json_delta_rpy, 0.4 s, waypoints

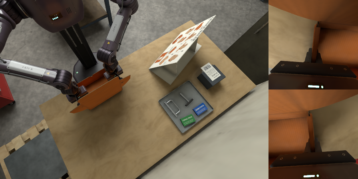R 532 -166 911, 0 -1 -100, 2 -100 1, 9. L 528 79 908, 0 0 -100, 3 -100 0, 9. Base. Camera 905 -22 1786, -26 18 -95, 55 84 1

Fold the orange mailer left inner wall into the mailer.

{"right": {"position": {"x": 1.2, "y": -2.1, "z": 1.0}, "rotation": {"roll": 0.0, "pitch": 0.1, "yaw": -1.5}, "grip": 0.07}, "left": {"position": {"x": 4.5, "y": -2.3, "z": 1.1}, "rotation": {"roll": -0.1, "pitch": 0.2, "yaw": -1.1}, "grip": 0.07}, "base": {"forward": 0.0, "left": 0.1, "turn_left": 0.0}}
